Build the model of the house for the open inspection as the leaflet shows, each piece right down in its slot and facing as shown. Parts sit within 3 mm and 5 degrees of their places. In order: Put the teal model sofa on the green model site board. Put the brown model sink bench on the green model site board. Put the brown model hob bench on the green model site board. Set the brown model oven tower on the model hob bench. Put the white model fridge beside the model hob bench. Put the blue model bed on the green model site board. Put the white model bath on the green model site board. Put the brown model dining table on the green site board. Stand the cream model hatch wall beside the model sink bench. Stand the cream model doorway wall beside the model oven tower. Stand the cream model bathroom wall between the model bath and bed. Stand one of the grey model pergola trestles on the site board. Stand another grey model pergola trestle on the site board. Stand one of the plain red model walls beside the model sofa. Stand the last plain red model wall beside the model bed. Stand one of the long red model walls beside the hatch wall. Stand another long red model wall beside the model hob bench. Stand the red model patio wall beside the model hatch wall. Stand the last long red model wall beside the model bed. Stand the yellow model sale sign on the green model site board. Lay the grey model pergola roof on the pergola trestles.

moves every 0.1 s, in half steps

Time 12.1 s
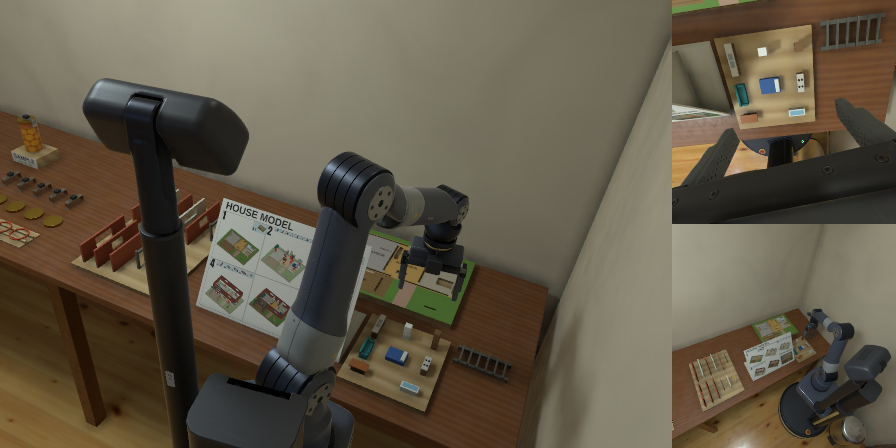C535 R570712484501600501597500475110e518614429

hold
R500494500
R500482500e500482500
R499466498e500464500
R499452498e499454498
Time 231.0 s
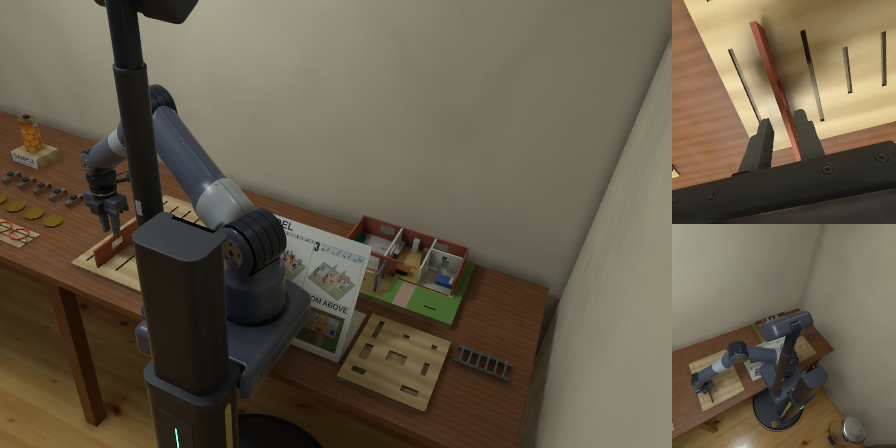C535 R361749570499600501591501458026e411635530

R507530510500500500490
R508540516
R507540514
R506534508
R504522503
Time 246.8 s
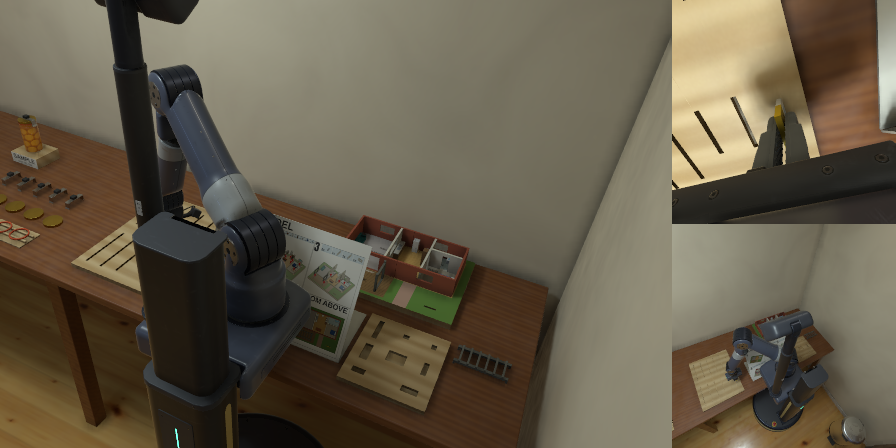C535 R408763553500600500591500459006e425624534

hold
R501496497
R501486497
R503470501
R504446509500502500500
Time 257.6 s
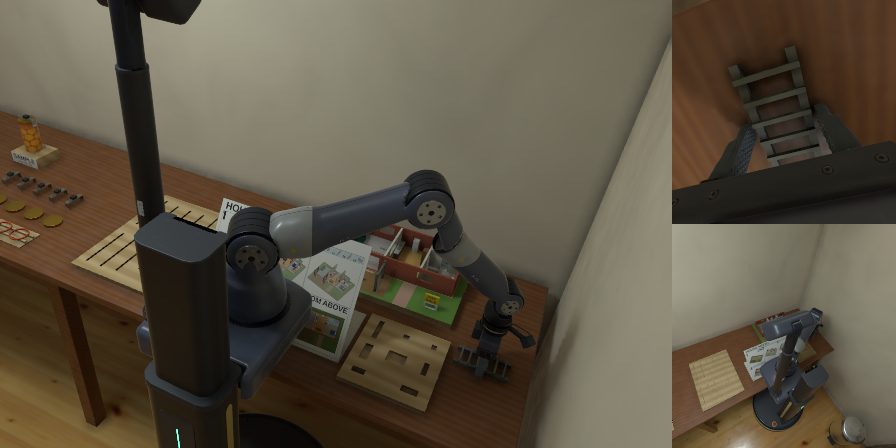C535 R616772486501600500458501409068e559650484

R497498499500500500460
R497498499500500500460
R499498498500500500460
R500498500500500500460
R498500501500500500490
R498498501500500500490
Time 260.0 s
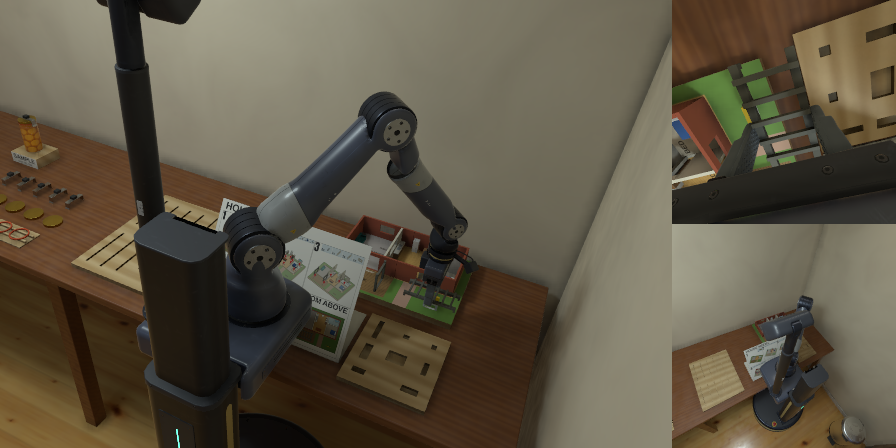C535 R581745520501600500458500409058e536618502

R419498576
R421498575
R421498575
R418500574
R417500572
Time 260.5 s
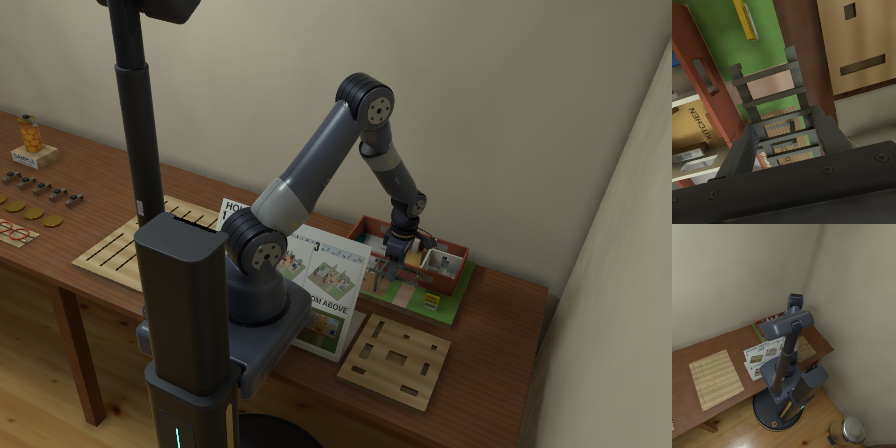C535 R560745541501600500458501409058e525614515

R414498572
R417498568
R428502558
R441508548
R463514529
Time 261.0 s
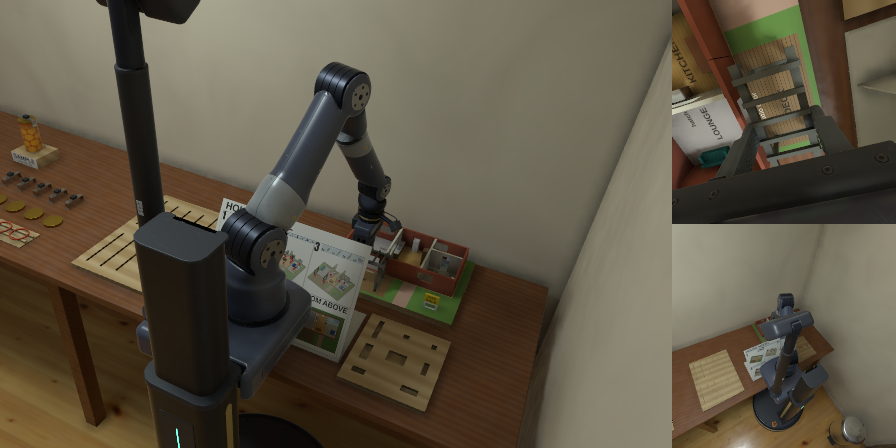C535 R541747558501600500458501409058e514613526

R483518510
R496512502
hold
hold
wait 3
R501500497
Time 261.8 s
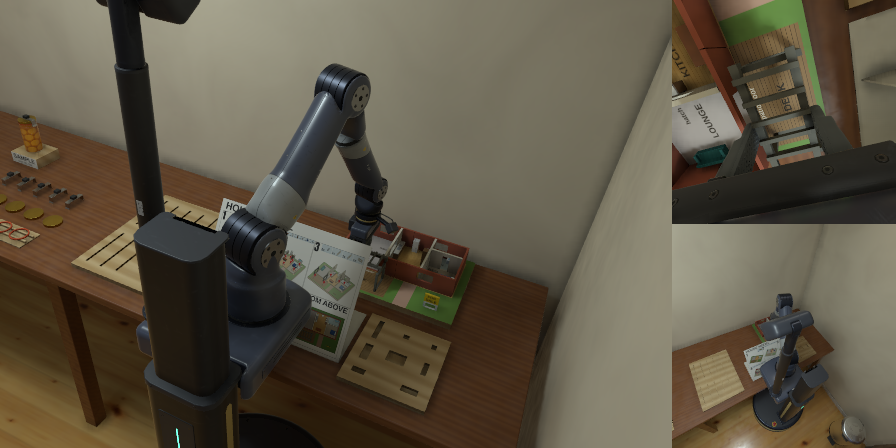C535 R540749558500600501458501409058e514615528

hold
hold
hold
R501504497500498500500
R501512497
R499514498
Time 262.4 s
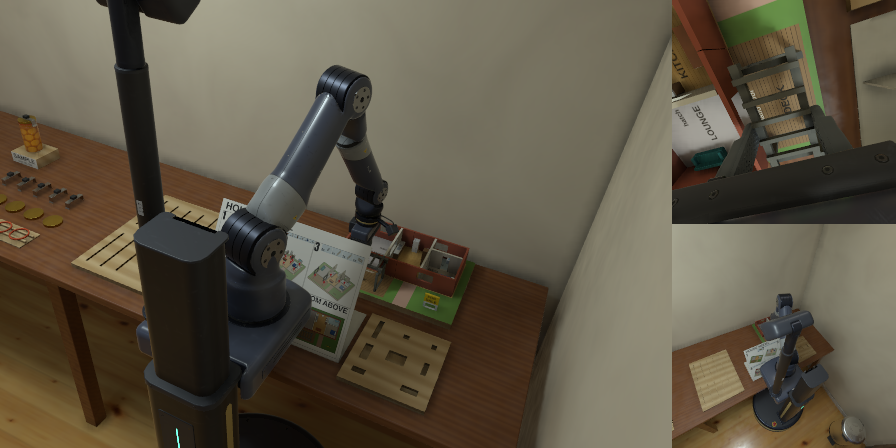C535 R540751558500600501459501409058e515616529

R499512498
R499508498
R500508500
R500510500
R502512499
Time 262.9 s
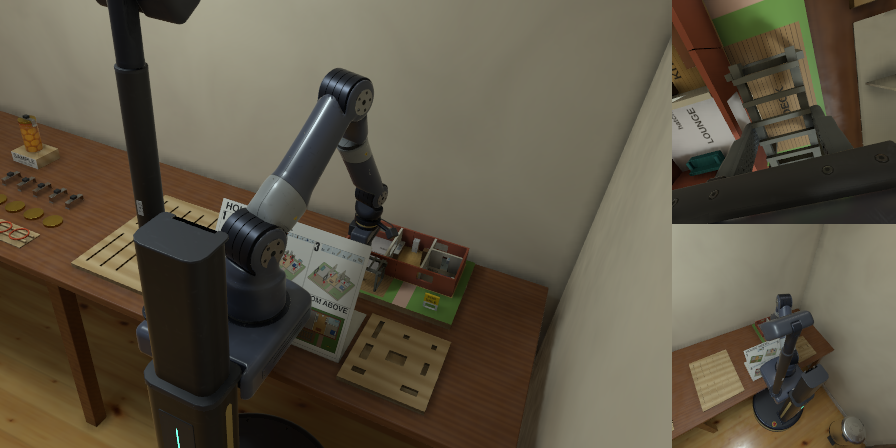C535 R540753558499600501459500409058e516618530

hold
R499508498
hold
hold
R499494498
R499482498
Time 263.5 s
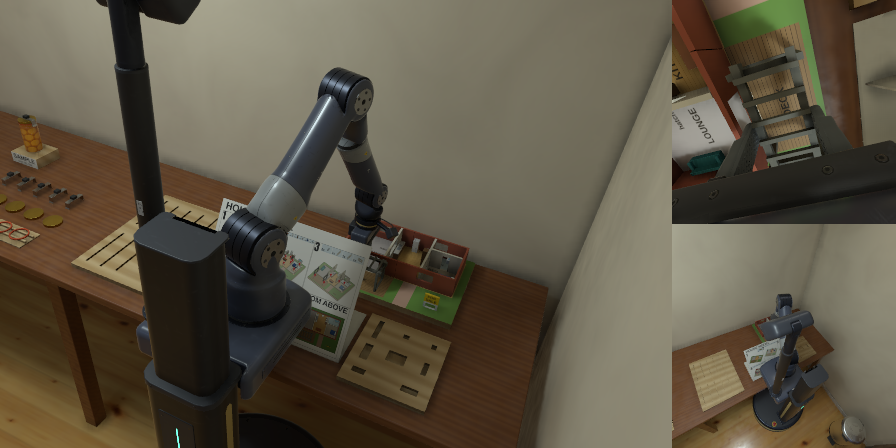C535 R540752558500600501459501409058e516617530

R500476500500500496500
R500480500498500492500
R499490498
hold
hold
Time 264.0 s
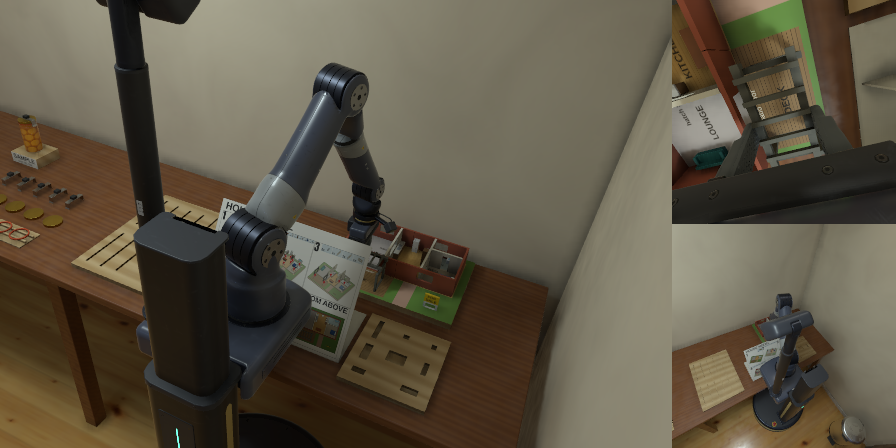C535 R540749558504600500459502409058e513615529

R501506497494502507500
R501514497490502511500
R501514497
R499508498499500503500
R500502500
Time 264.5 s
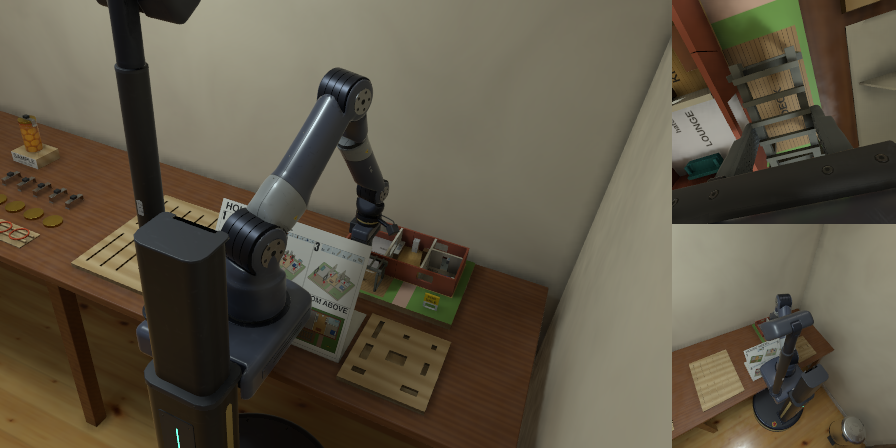C535 R540752558498600496458495409058e516618531

R501502502
R500502500505500497500
R499502498511500495500
R499500498511500495500
R497500499507500497500
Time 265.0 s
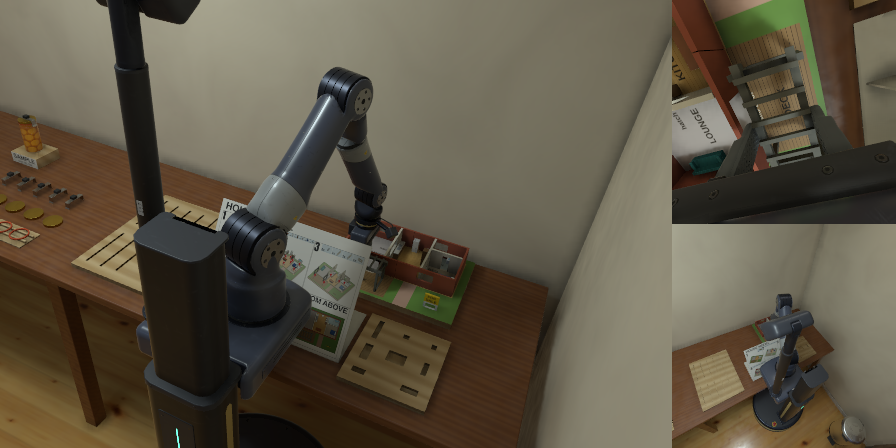C535 R540752558501600502458502409058e516617530

R496500502505500497500
R497500499507500497500
R498500496
R498500496499500498500
R498502496493500499500
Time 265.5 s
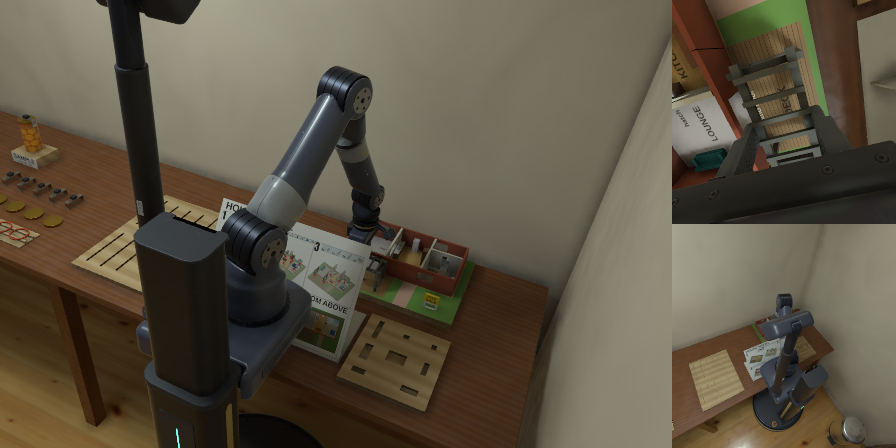C535 R540753558503600504458505409058e515617529

R499502498491500500500
R502502499493500499500
R502502499496500500500
R501504497
R502506499
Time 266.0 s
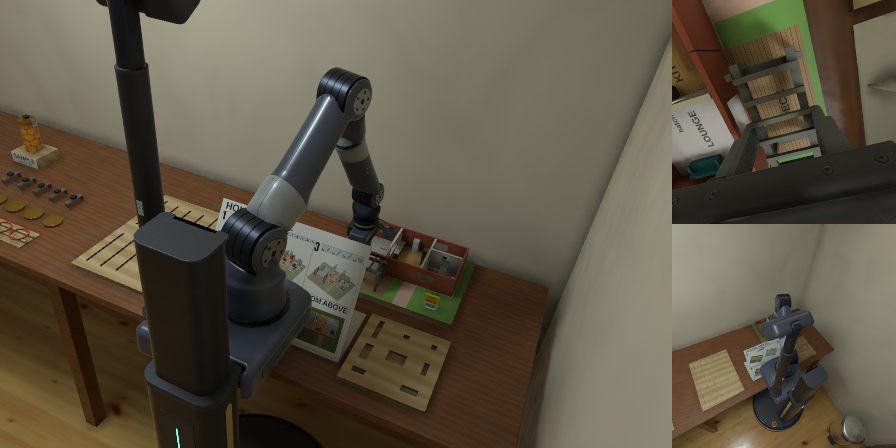C535 R540753558504600499458501409058e515618531

hold
hold
R497504499500500500510
hold
R499502498
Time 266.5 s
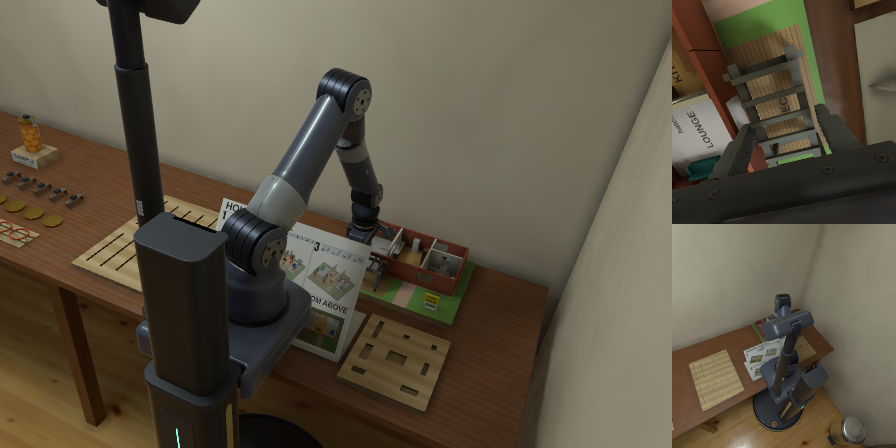C535 R540754558504600499458501409068e515618532

hold
R499494498
R499480498
R500460500501500502540
R500434500501500502540
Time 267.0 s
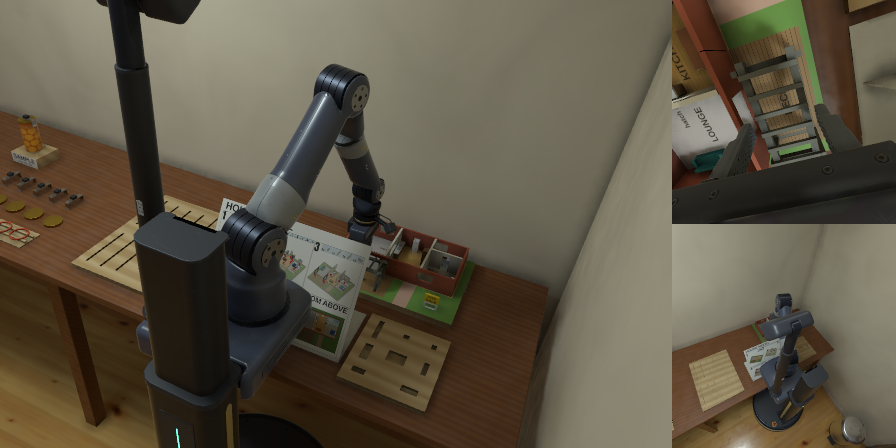C535 R540748558503600499458501409072e514615529

R498414501500500500540
R496402502500500500533
R495402503
R494404507
R492404515
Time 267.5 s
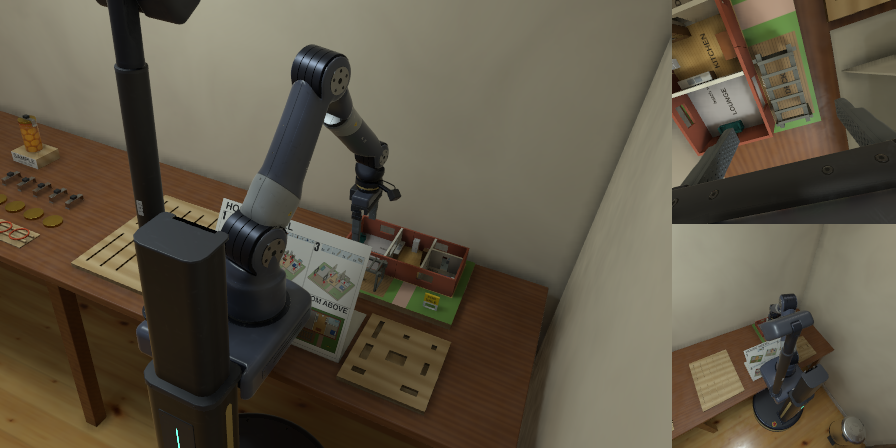C535 R539722560503600500458501409110e502602517

R487406524
R481414535501500502500
R472440553502500504500
R466468569
R467492566500500504500
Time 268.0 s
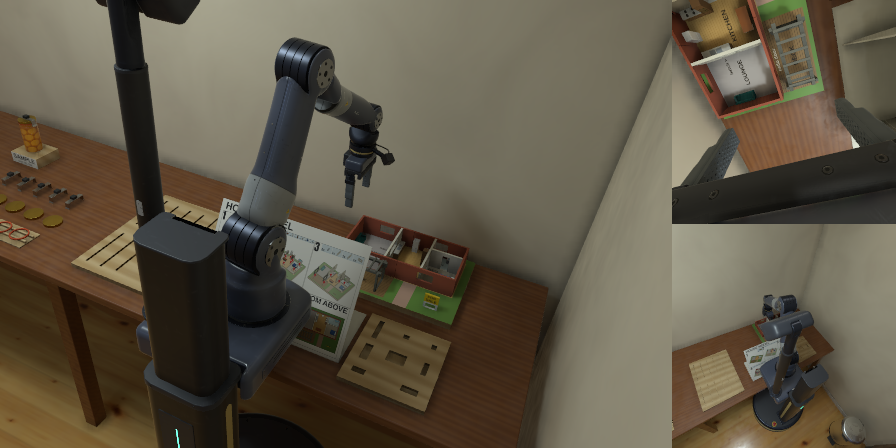C535 R532706573502600500458501409110e494598513

R473502555
R481508535
R487510519
R495506509
hold
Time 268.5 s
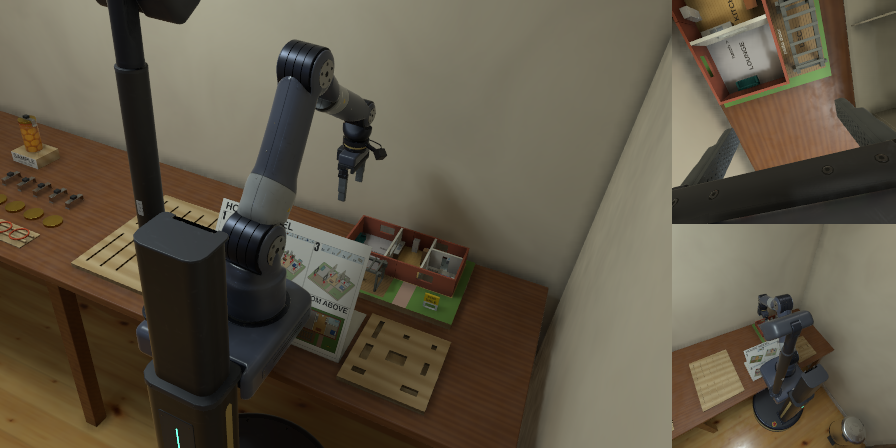C535 R528707581500600500458500409110e494601520

hold
hold
hold
hold
hold
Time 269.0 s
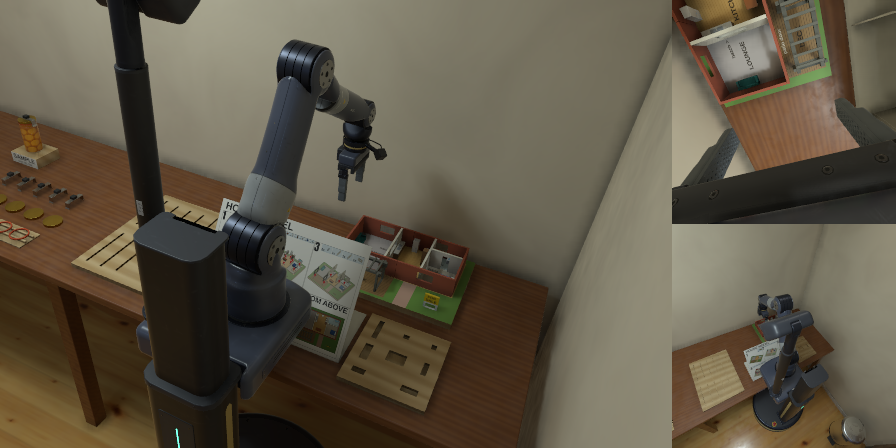C535 R528707581500600500458500409110e494601520

hold
hold
hold
hold
hold
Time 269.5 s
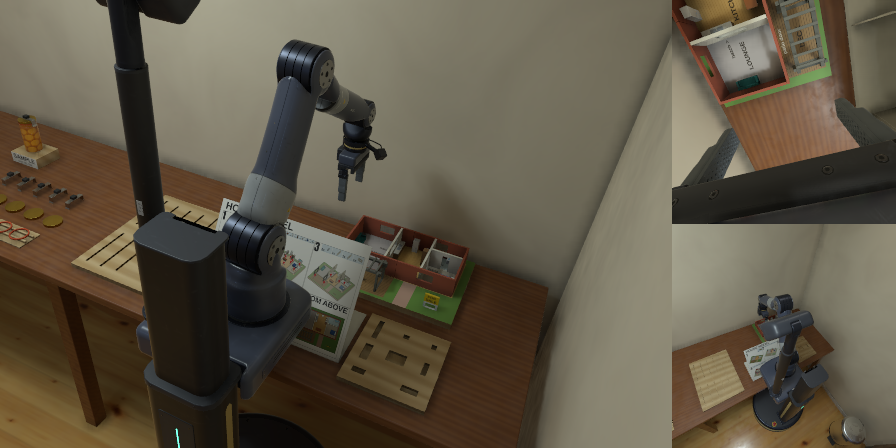C535 R528707581500600500458500409110e494601520

done
